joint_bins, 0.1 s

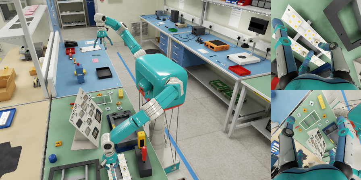R joints 148 89 -106 97 -49 115 129, 318 -373 540, 0 0 -100, 0 100 0, 126, tips 0 -73 123, 72 0 123, 0 72 123, -72 0 123. L joints 90 56 -123 68 -57 54 8, 538 415 81, -1 0 -100, 99 -11 -1, 21, tips 0 17 123, 93 0 112, 0 -17 123, -93 0 112. Torso joints 529. Base. Camera 677 1159 1071, -32 -79 -53, -92 39 -3

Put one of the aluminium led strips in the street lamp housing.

128 128 128 128 128 128 128 255 128 128 128 128 128 128 128 128 128 128 128 128 123 125 129 124 128 126 126 42 128 128 128 128 128 128 128 128 128 128 128 128 128 128 128 128
